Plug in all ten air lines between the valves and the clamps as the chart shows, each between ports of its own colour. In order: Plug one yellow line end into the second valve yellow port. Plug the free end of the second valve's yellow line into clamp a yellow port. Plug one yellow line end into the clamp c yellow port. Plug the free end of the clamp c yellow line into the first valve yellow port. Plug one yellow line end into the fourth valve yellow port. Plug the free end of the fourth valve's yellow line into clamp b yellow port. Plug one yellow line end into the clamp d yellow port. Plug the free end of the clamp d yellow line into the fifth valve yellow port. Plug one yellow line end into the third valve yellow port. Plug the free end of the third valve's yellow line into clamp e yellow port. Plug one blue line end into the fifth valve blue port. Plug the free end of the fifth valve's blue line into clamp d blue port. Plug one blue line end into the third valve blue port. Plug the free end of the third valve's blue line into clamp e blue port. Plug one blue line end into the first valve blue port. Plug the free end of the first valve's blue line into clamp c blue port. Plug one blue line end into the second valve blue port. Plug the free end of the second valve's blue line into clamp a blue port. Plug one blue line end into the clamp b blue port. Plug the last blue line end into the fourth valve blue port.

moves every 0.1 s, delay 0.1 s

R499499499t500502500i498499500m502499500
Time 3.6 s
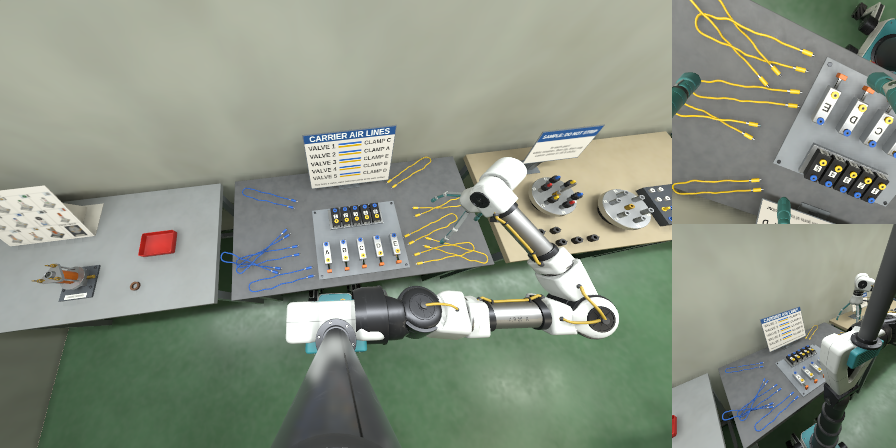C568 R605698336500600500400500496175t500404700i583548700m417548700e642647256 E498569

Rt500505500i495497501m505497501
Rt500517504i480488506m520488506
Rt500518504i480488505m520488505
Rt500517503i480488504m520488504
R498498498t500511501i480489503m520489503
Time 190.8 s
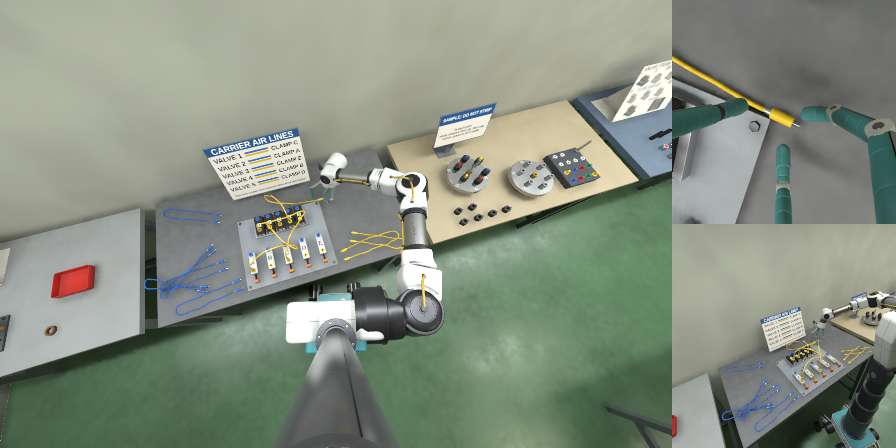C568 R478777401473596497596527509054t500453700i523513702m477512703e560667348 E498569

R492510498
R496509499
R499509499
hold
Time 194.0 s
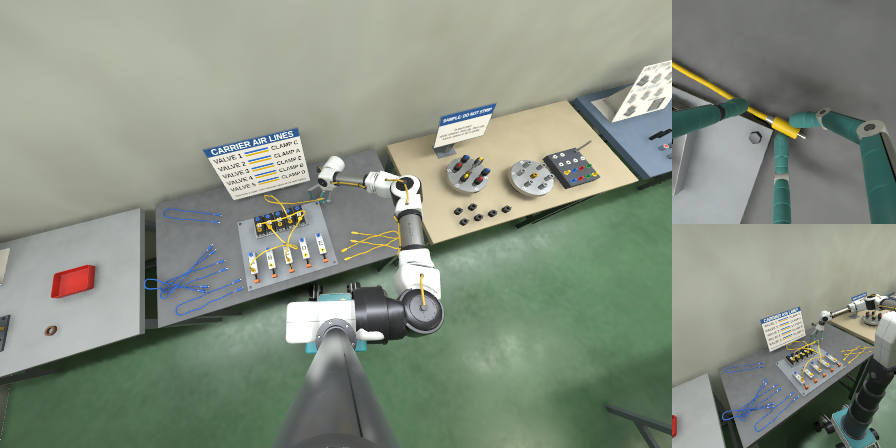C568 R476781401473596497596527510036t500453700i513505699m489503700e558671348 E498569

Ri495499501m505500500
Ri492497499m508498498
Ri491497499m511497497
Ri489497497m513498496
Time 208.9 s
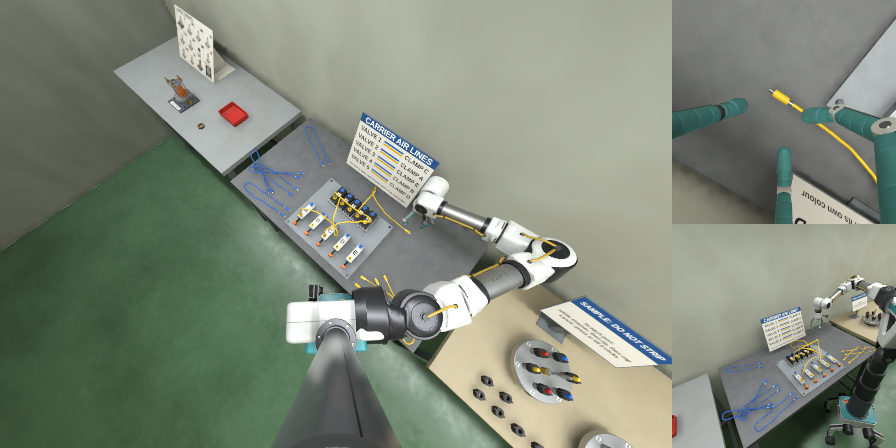C568 R589756357503600497421504561054t500453700i523513699m477513699e636652288 E498569

R499544498
R499539498
R499533499
R499520499
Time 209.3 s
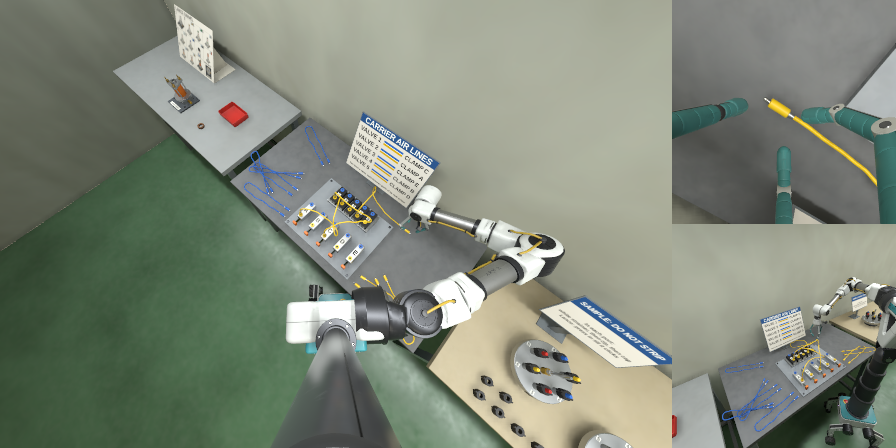C568 R589773357503600497421504561054t500453700i523513699m477513699e634656294 E498569

Re499507501
R498501499
hold
hold
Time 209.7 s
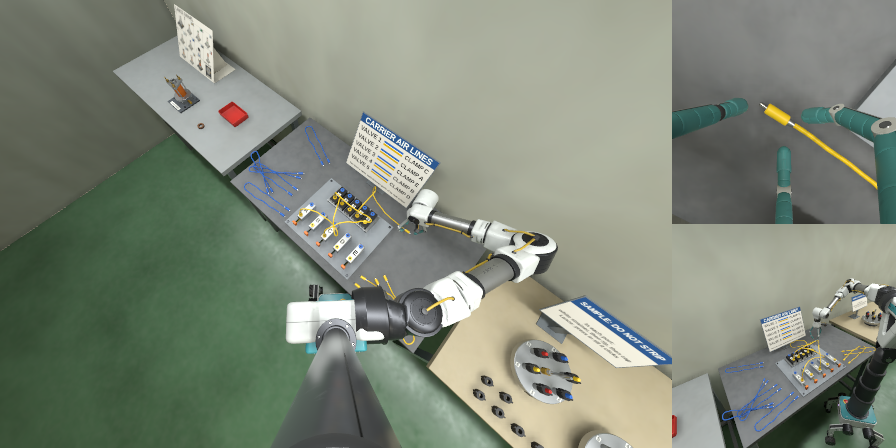C568 R589777357503600498421504561054t500453700i523513699m477513699e634658294 E498569

Ri494497500m506496500
hold
Rm505497500
Ri499499500
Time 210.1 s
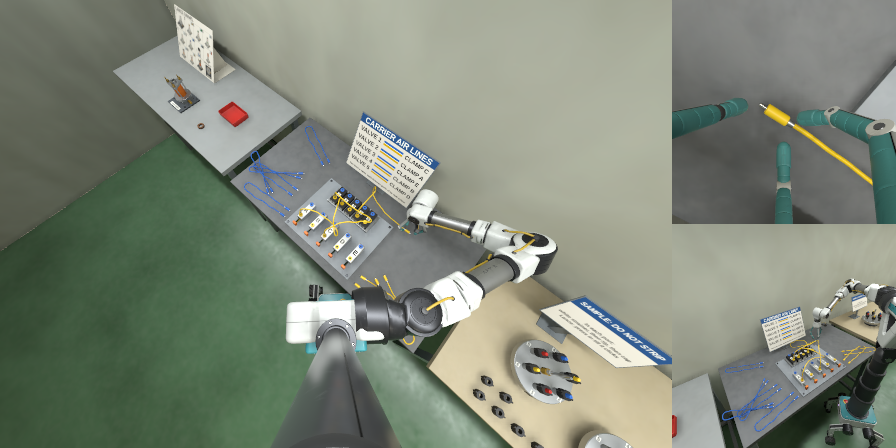C568 R589777357503600498421503561045t500453700i517510699m483510699e634658294 E498569

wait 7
R499499500
hold
hold
hold
R497501501500501500500
R494503502500503499500
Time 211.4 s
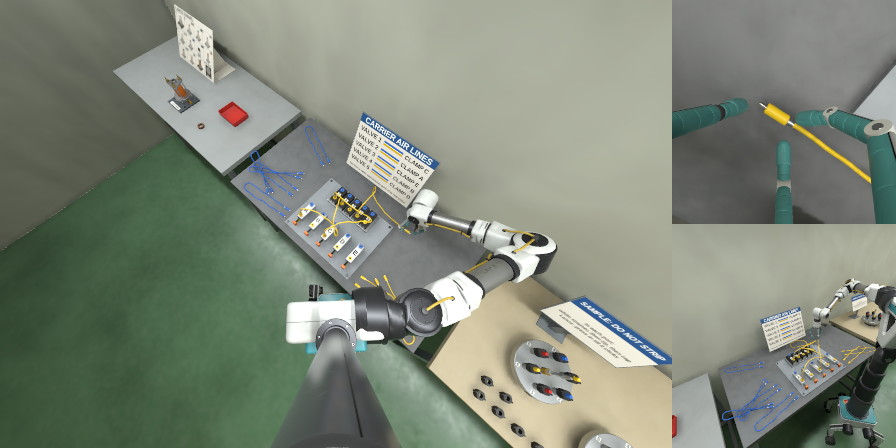C568 R589777357502600498421503561045t500453700i517510699m483510699e634658294 E498569

R492505503500504499500
R492505504500505500500
R493506503500504500500
R494505503500504500500
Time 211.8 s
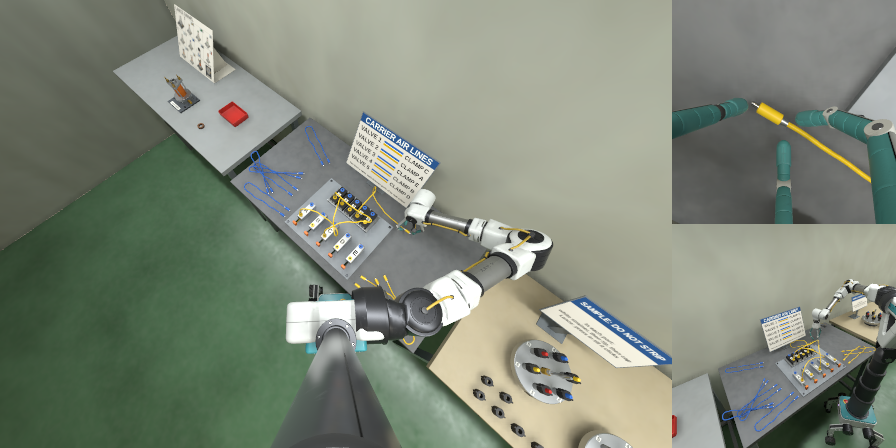C568 R587779359503600497424504565045t500453700i517510699m483510699e632659298 E498569

R496505501
R498504500
hold
Rt500501499
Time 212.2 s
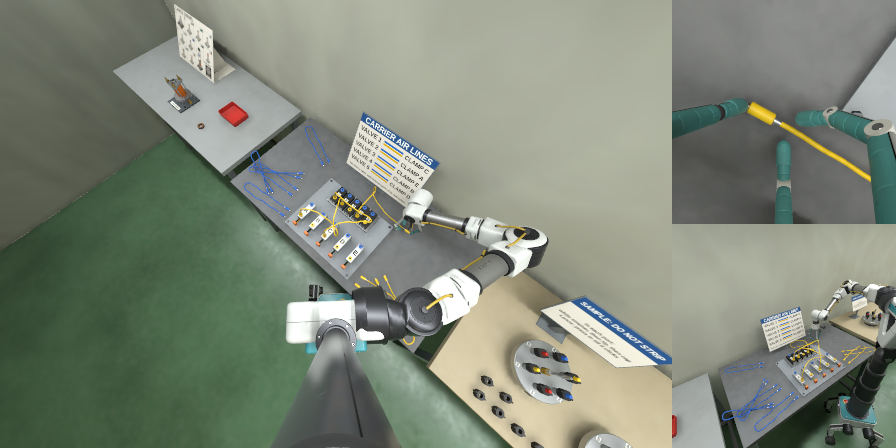C568 R586781359503600497426504567045t500453700i517510699m483510699e631660299 E498569

Rt500502499
hold
Rt500502499
Rt500502500
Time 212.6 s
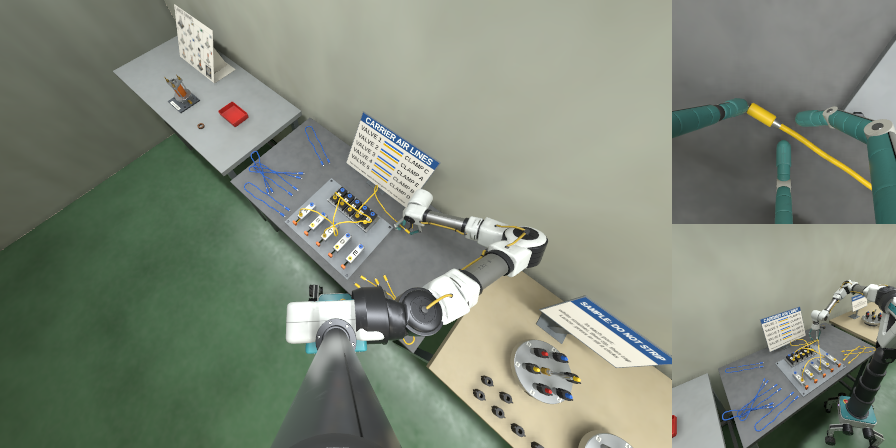C568 R586782359503600497426504567045t500453699i517510699m483510699e631660299 E498569

Rt500501501i496497501m505498501
Rt500501502
Rt500501502i495497501m505497501
Rt500500502i493497500m506496500
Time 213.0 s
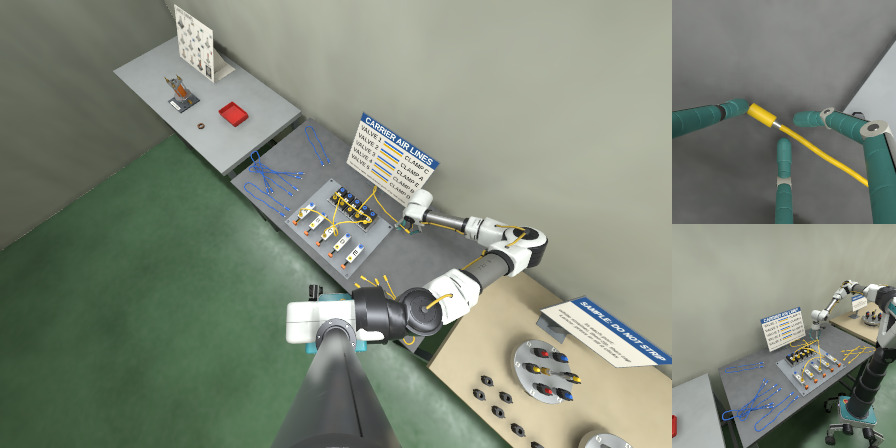C568 R586782359503600497426504567039t500454700i514508700m487508700e631660299 E498569

Rt500500501i493496499m507496499
Rt500500499i494497499
Rt500498498
Rt500497498
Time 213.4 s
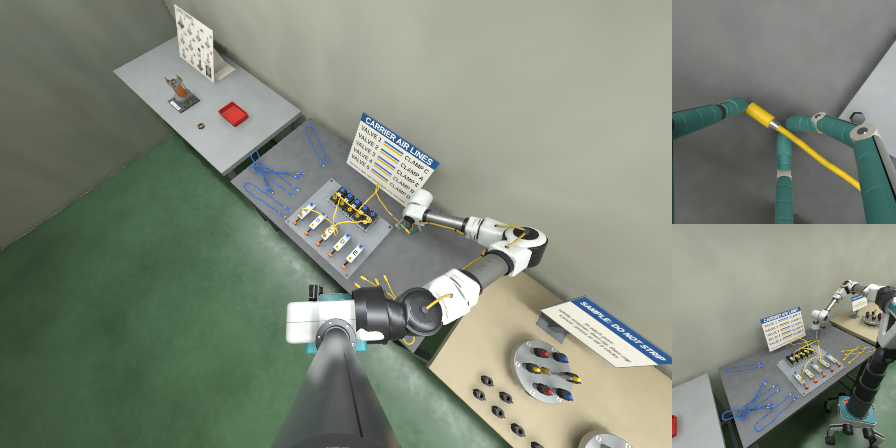C568 R586781359503600497426504567029t500452700i506504700m494504699e631660299 E498569

Rt500498498
Rt500501499
Rt500503500
hold
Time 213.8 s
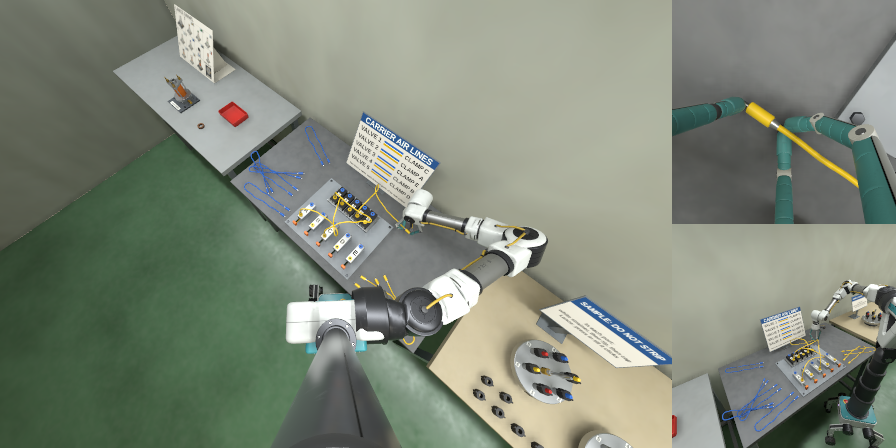C568 R586782359503600497426504567029t500451698i506504700m494504699e631660299 E498569

Rt500501501
Rt500501501
R499499499500500499500t500502502
R498498499498500497500t500503502
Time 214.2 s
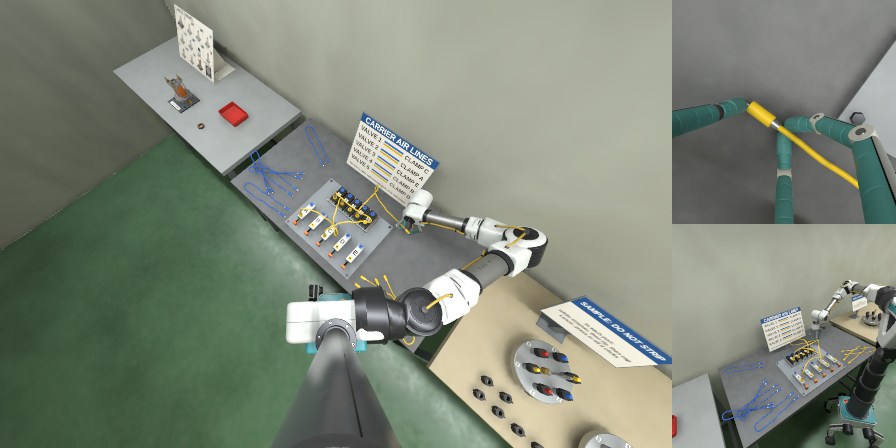C568 R586782359503600497426504567028t500452699i506504700m494504699e631660299 E498569

R497498500496500494500t500503501
R497498501492500491500t500503499
R497497502489500488500t500500498
R496497502487500485500t500498498
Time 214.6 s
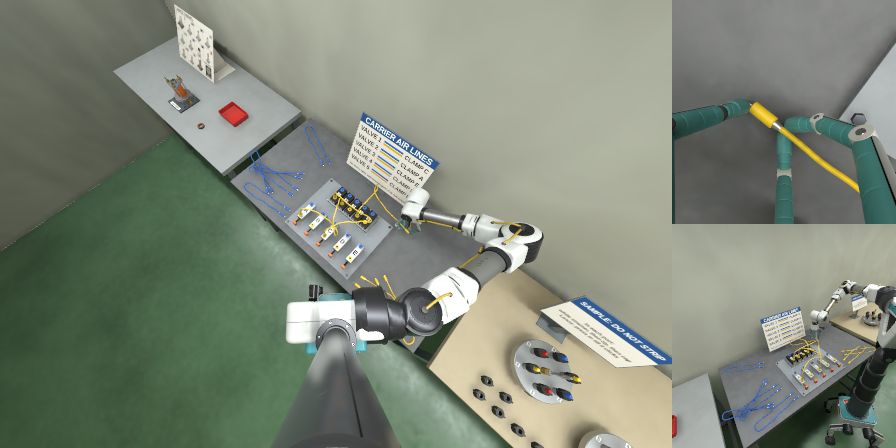C568 R586781359510599491426513566026t500456700i506504700m494504699e626660307 E498569

R495498502486500483500
R495499502485500482500t500499500
R495500502484500482500
R495500503484500482500
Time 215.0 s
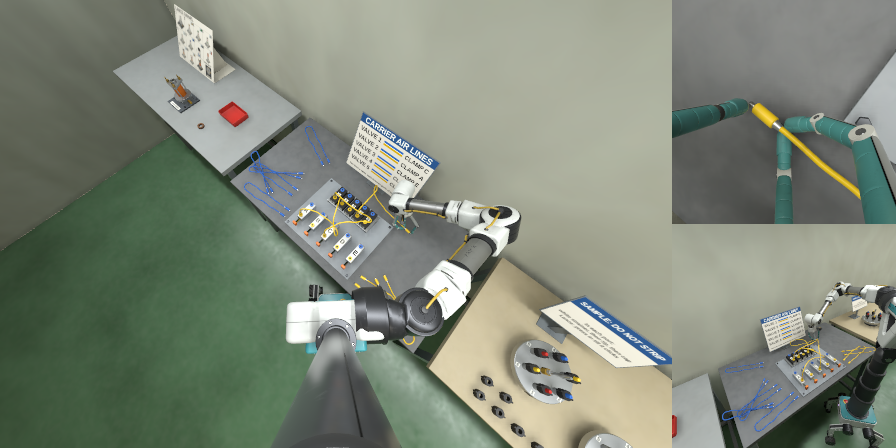C568 R586781359526594477430535563028t500453699i506504700m494504699e618661318 E498569

R495501503484500482500
R495501503485500482500e447516537
R495501502485500483500
R495501502487500485500
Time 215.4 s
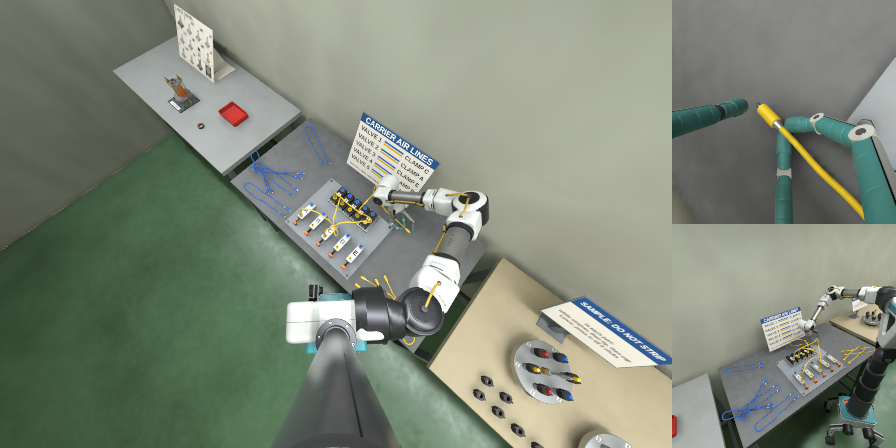C568 R587781359547578458442563552028t500453699i506504700m494504699e597667335 E498569

R495501501489500487500
R497501500491500490500
R498500500494500493500
hold
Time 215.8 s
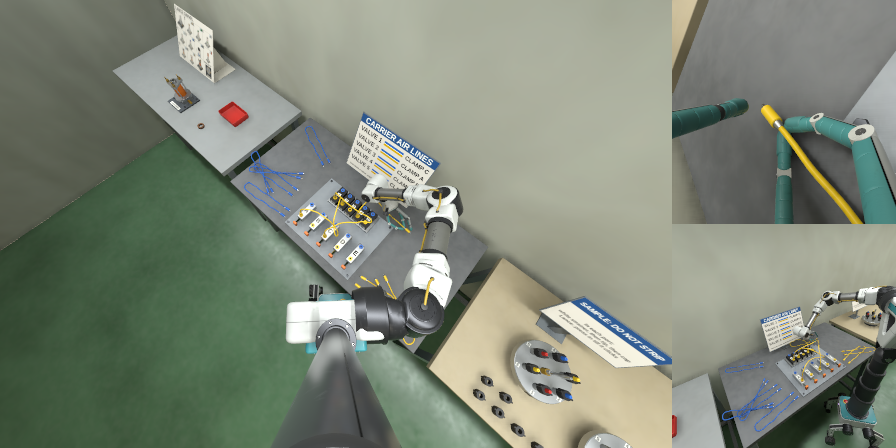C568 R586781359556565449452576544028t500453699i506504700m494504699e587673339 E498569

R499499499
hold
hold
hold
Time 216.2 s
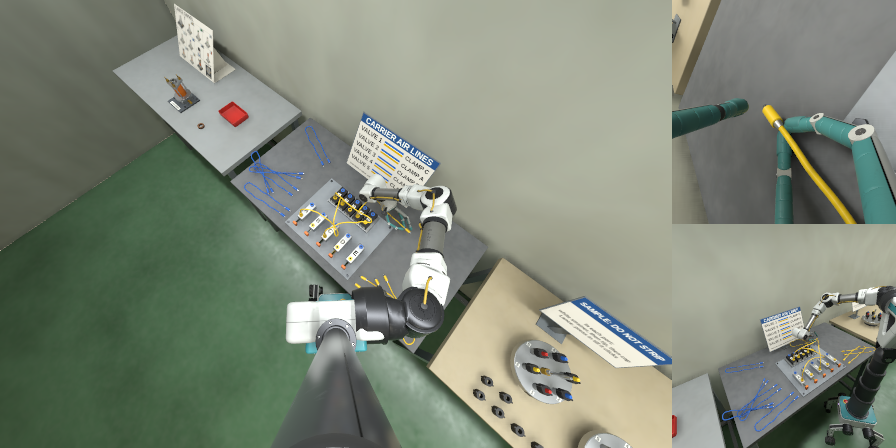C568 R587781359558562447454579541028t500453699i506504700m494504699e584674340 E498569

Rt500509500
Rt500506502
Rt500505502
Rt500506501
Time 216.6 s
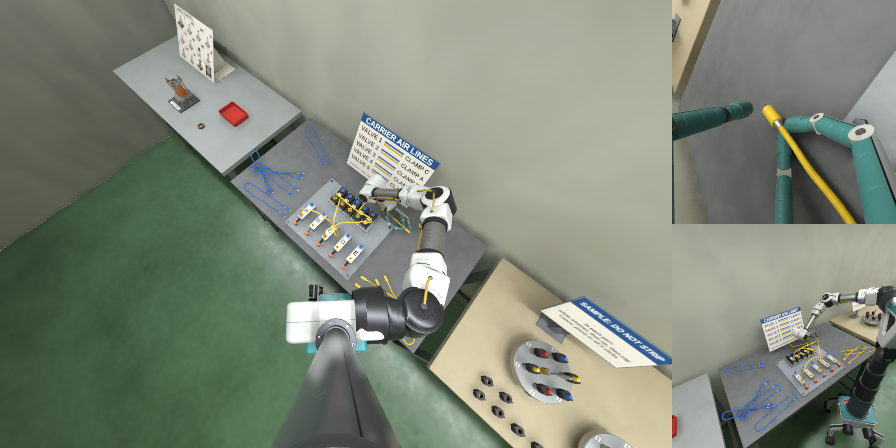C568 R587781359558562448454578541023t500460700i506504700m494504699e584674340 E498569

Rt500509500
Rt500509500
Rt500508500
Rt500508500
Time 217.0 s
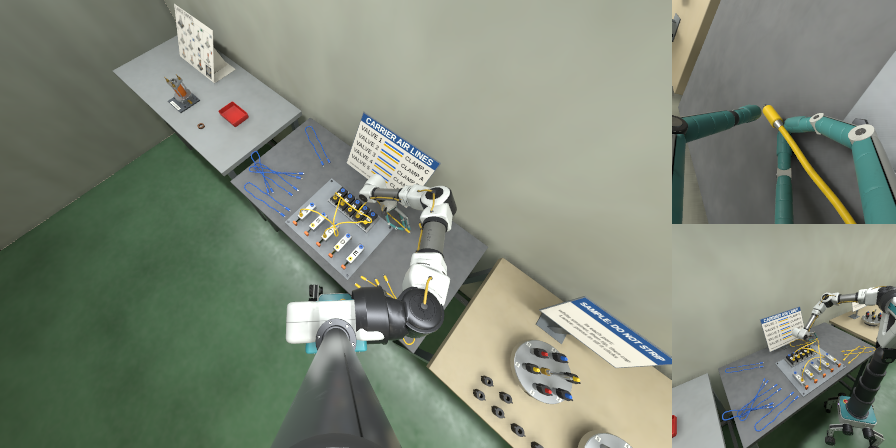C568 R587781359558562448454578542017t500469701i506504700m494504699e584674340 E498569

Rt500508500
Rt500509499
Rt500509499
Rt500509499
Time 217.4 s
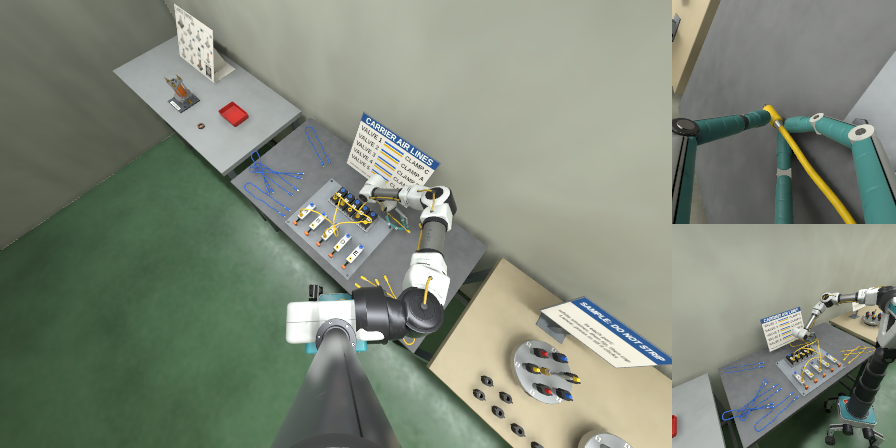C568 R587781359558562448454578542010t500480701i506504700m494504699e584674340 E498569

Rt500508499m501499500
Rt500509499i499498500m501498500
Rt500502499i498498499
Rt500509496i489493495m511493495
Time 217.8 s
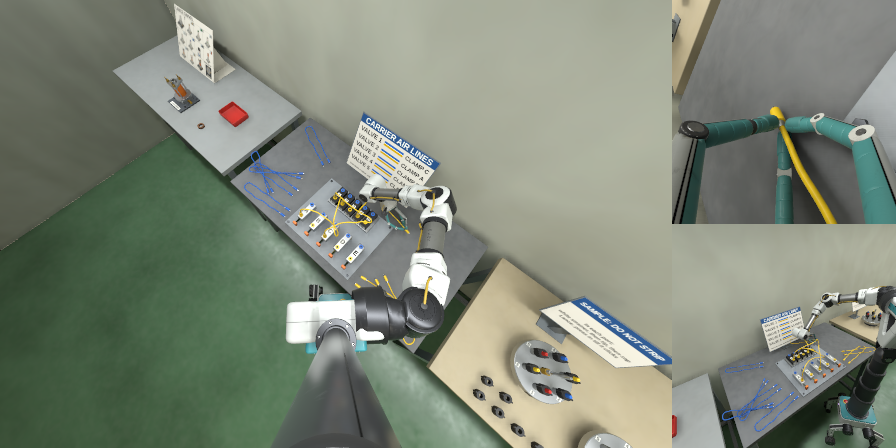C568 R587781359558562448454578542005t500489700i506505700m494504700e584674340 E498569

R499494499t500516494i481488491m519488491
R499486499t500519493i476485488m524486488
R499478499
R499474499
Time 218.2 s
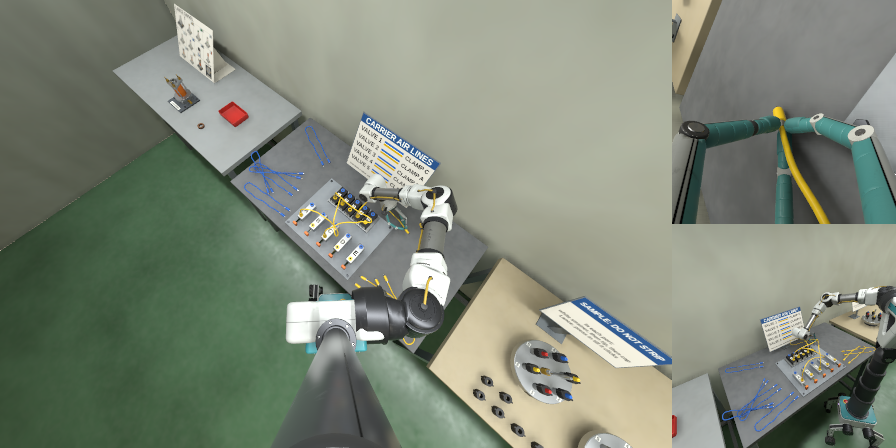C568 R587779359558562448454578542002t500490699i505504699m496503699e585672340 E498569

R500478498
R499486499
hold
R499497499
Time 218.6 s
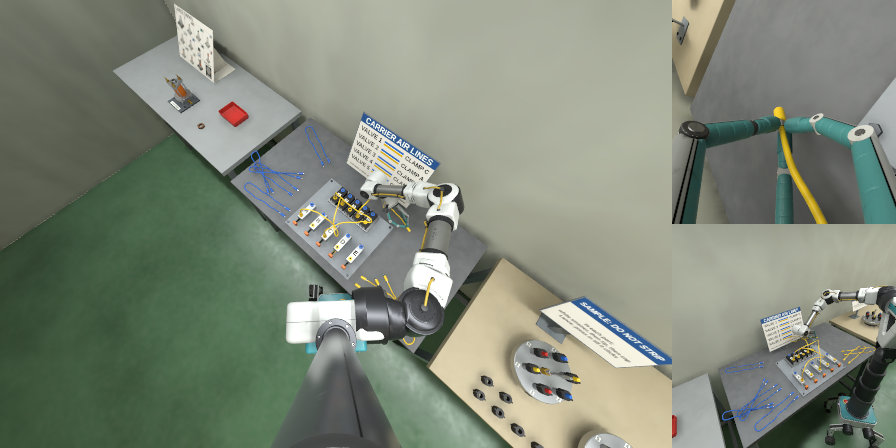C568 R587773359558562448454578542002t500490699i505504699m496503699e588669340 E498569

hold
hold
R497490499501502501500
R494479499502505502500e508485499
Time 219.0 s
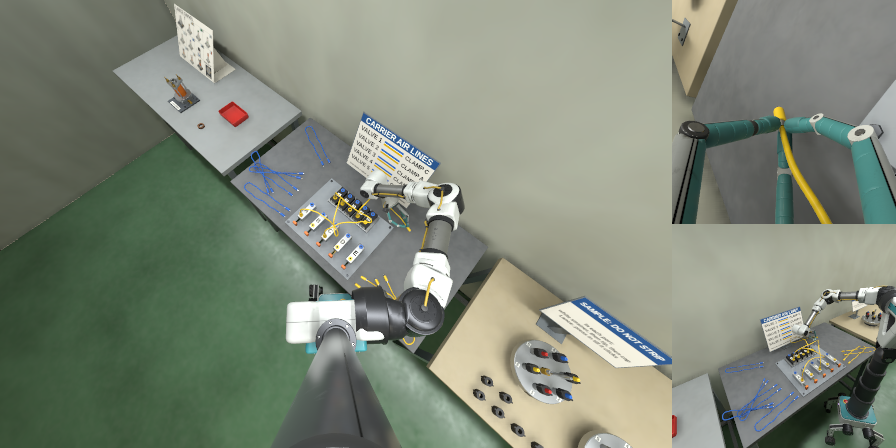C568 R587772359558562448454578541002t500490699i505504699m496503699e588669340 E498569

R490464499504509503500e515473496
R487453499506512504500
R485443499508515505500
R484438499508517506500
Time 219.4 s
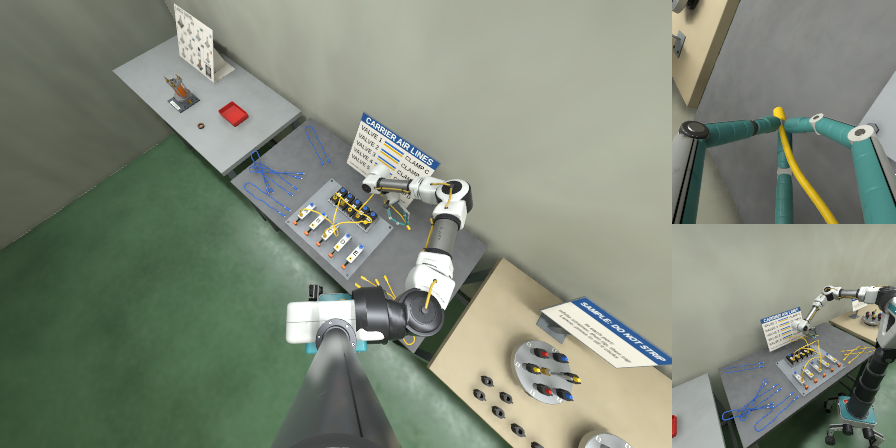C568 R584762359552566446455575549002t500490699i505504699m496503699e592661338 E498569

R483434499509518506500
R482434498509518506500e525462482
R479435498509518505500
R476439497510519504500
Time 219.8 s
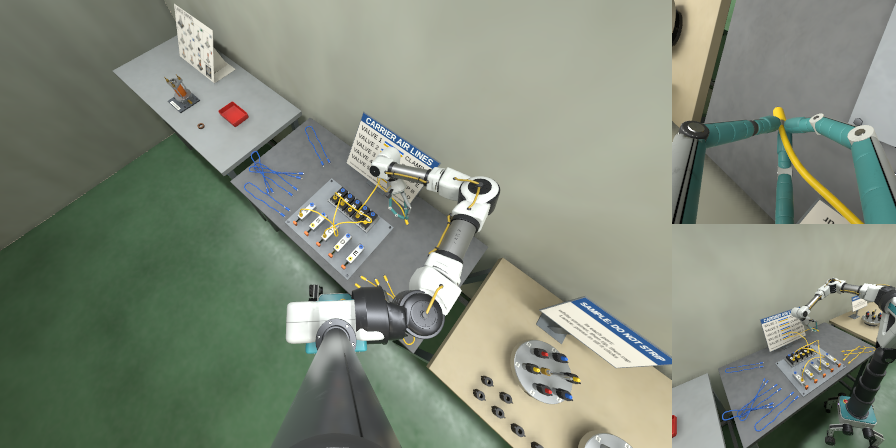C568 R576739359533577445463564567002t500490699i505504699m496503699e604644331 E498569

R472447497510520504500
R468456497510520503500
R463466497511520503500
R459474497511520502500
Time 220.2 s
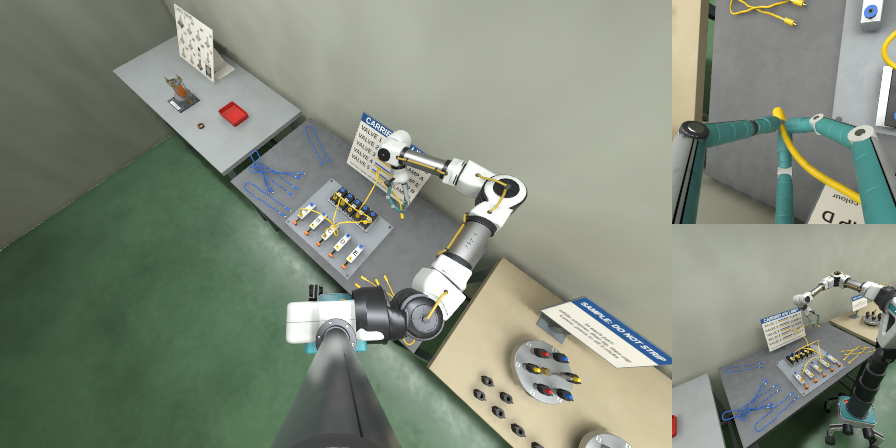C568 R567723359519584449475555580002t500490699i505504699m496503699e608637327 E498569

R455483496511520501500e503486494
R453489495511520500500
R450494496512520500500
R448497496512520499500
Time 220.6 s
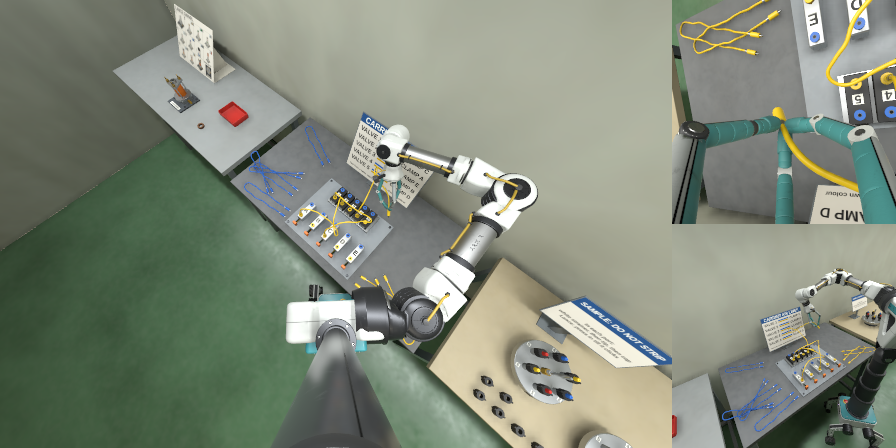C568 R549717358506591459498541591002t500490699i505504699m496503699e608631325 E498569

R448498496512519499500
R448498495512519498500e489490506
R448498495512520497500e483487509
R447498495511520497500e479485511
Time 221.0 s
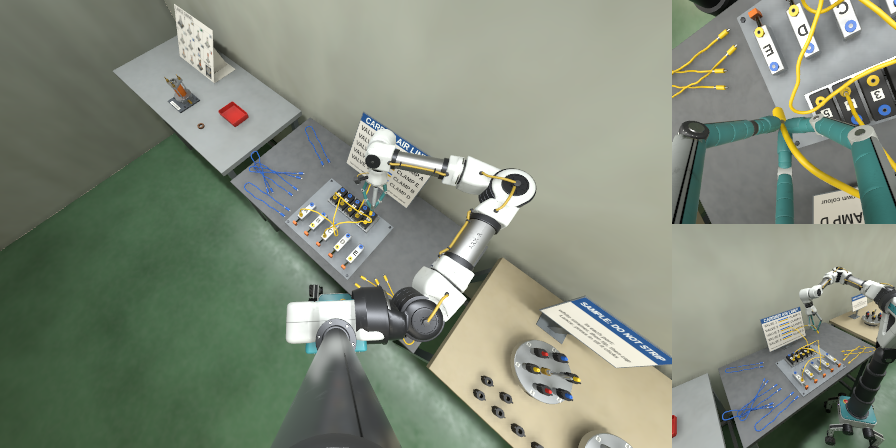C568 R531717358500596472520527594002t500490699i505504699m496504699e604628328 E498569

R447498495511520496500
R447498495511520496500
R447499495511520495500
R447499496511520494500
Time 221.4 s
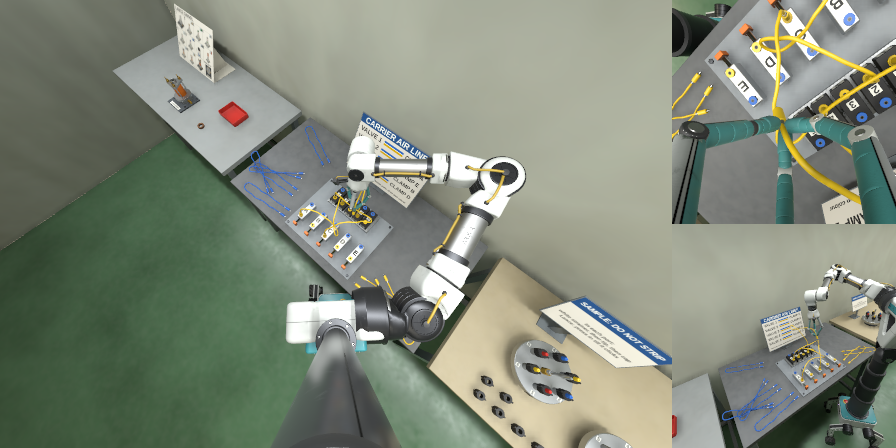C568 R514717358500599485543514589002t500490699i505504699m496504699e592622334 E498569

R446499496510520493500e450481517
R446499496509520493500
R446499496509520492500
R446500496508519492500
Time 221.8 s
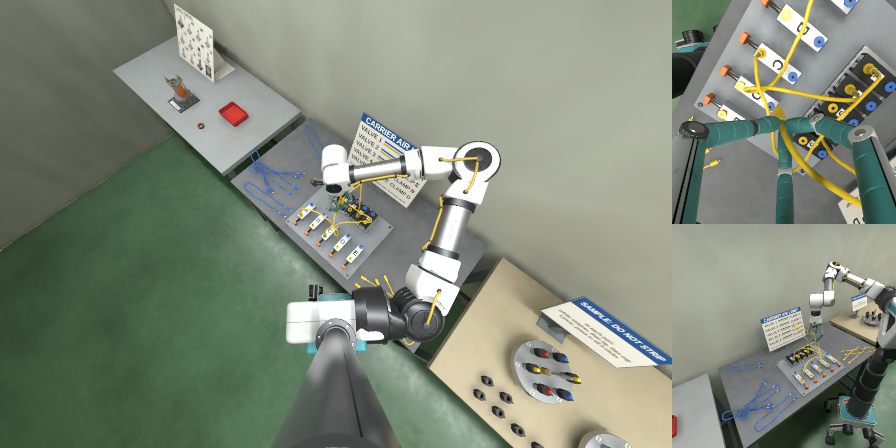C568 R496717357506600495564500577002t500490699i505504699m496504699e572616340 E498569

R447502496508519491500
R449507497507518492500e431494506
R457518497506516493500e439503505
R468528498505512495500
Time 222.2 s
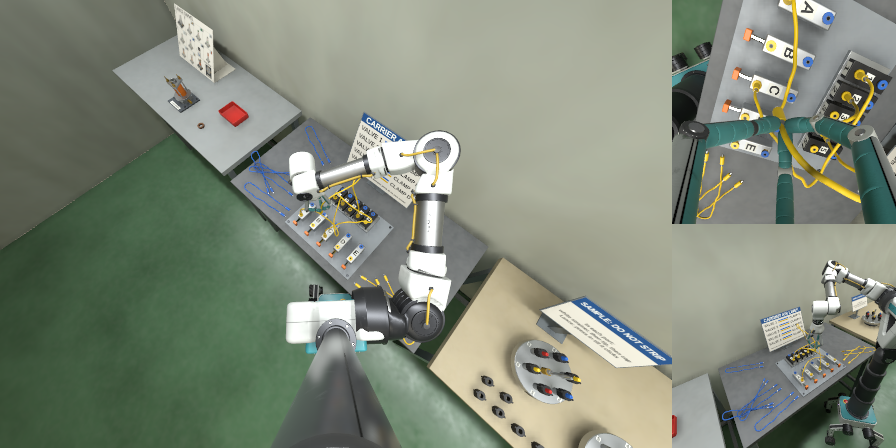C568 R479718357517599501579486560002t500490699i505504699m496504699e549613343 E498569

R482536498
R493537499
R499538499
R500538499
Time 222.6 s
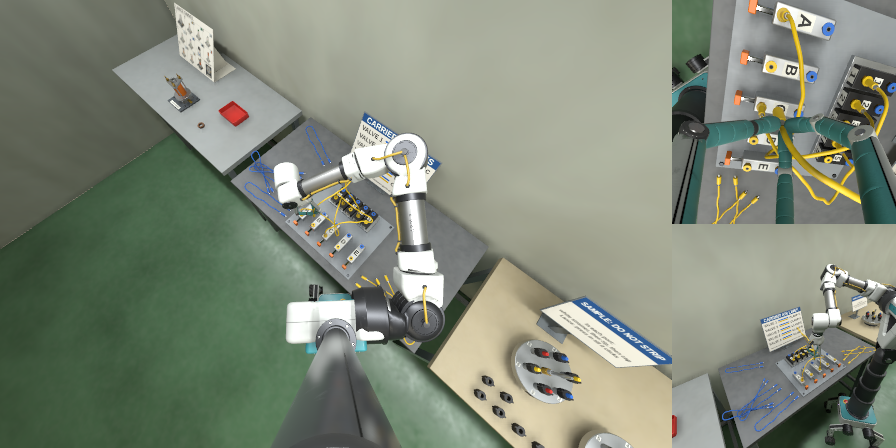C568 R474730357520598503583481553002t500490699i505504699m496504699e542620345 E498569

R499538498500500500500
R499537499e489520505
R499534499e489518504
R499530498e493518504
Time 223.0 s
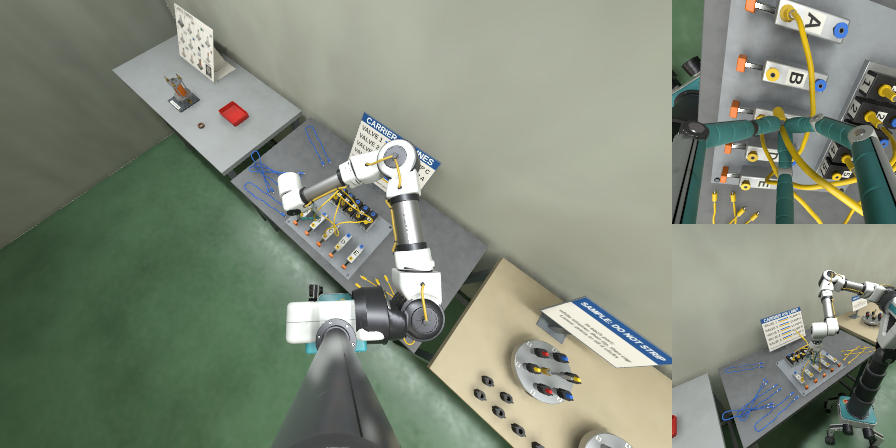C568 R474744357521598502583481553002t500490699i505504699m496504699e538628347 E498569

R499520498e496514503
hold
hold
hold
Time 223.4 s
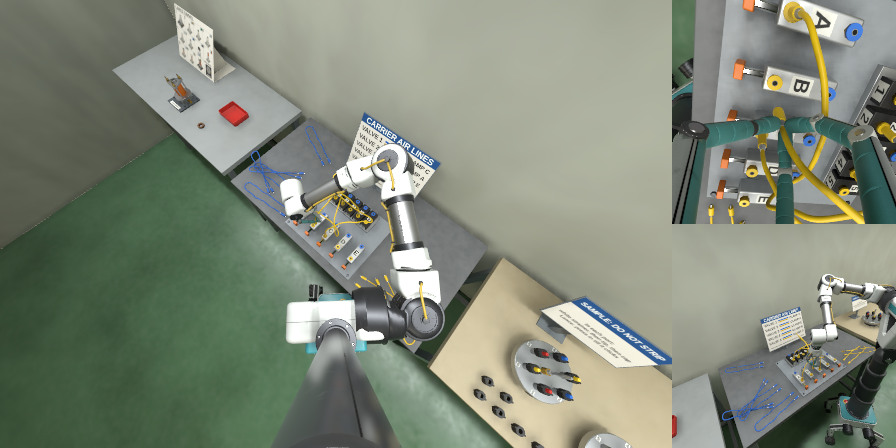C568 R474751357520598502583481553002t500490699i505504699m496504699e537631347 E498569

hold
hold
hold
hold
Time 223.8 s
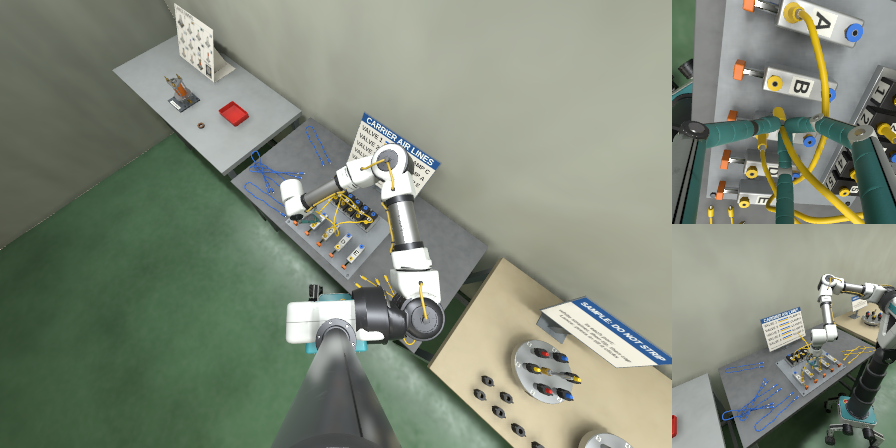C568 R474751357520598503583481553002t500490699i505504699m496504699e537631348 E498569

hold
R495504501501500499500
R491510502502500499500
R487514503503500499500
